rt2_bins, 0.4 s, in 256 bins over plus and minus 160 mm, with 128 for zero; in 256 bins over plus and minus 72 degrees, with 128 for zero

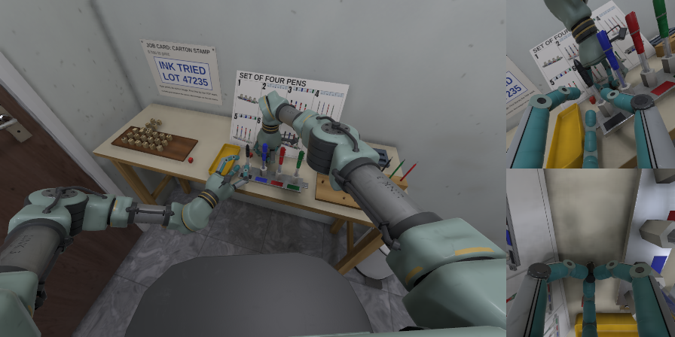R 661 -91 20, 0 0 -100, -65 76 0, 10, tips 0 -13 131, 10 7 131, -13 5 132. L 575 21 83, 82 -57 0, -57 -82 0, 37, tips 0 26 146, 23 -13 146, -23 -13 147. Base. Camera 105 -3 595, 66 -3 -75, -5 -100 0

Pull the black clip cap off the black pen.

0 128 128 128 128 128 128 242 128 122 131 135 133 133 117 132 134 128 128 128 128 128 128 190 128 128 128 128 128 128 128 128 128 128 128 128
